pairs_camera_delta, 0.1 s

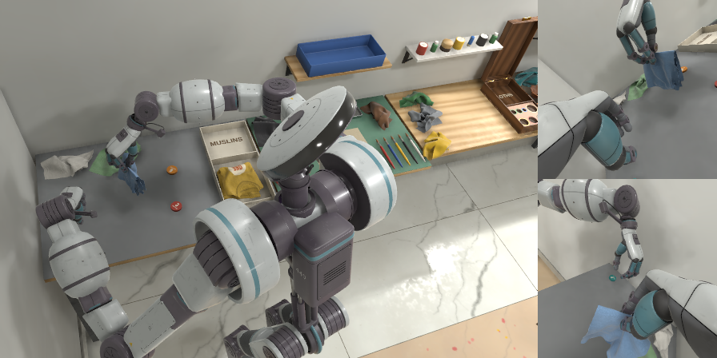R -513 -46 1655, -12 61 79, -81 40 -44, 0, tips 21 47 153, 31 63 155, 5 61 153. L -648 119 1591, -13 55 83, 20 83 -52, 30, tips 21 -33 153, 30 -83 154, 6 -83 155. Base. Camera 1531, 10 -61 -78

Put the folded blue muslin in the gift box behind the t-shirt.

R: position x=+19 y=-19 z=+17 rotation rx=-0.5 ry=+1.5 rz=+1.9 thumb thumb_x=+4 thumb_y=+33 thumb_z=-14 index index_x=-4 index_y=-23 index_z=-11 middle middle_x=+1 middle_y=-8 middle_z=-4 | L: position x=+0 y=+0 z=+0 thumb thumb_x=+0 thumb_y=+0 thumb_z=+0 index index_x=+0 index_y=+0 index_z=+0 middle middle_x=+0 middle_y=+0 middle_z=+0 | base forward=+0 left=+0 turn_left=+0.0
